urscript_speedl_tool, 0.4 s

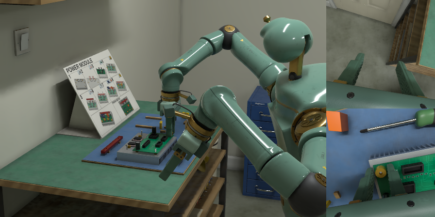R 31 639 1855, 1 100 1, -28 1 -96, 25. L 16 518 1222, -53 84 13, 25 0 97, 60. Camera 702, 0 29 96, 100 -1 0

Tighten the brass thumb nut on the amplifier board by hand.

speedl(in_tool([0.000, 0.000, 0.000, 0.00, 0.00, -0.01]), a=5) # right
rq_move(233) # right
speedl(in_tool([0.000, 0.000, 0.000, 0.00, 0.00, 0.00]), a=5) # left
rq_move(117) # left
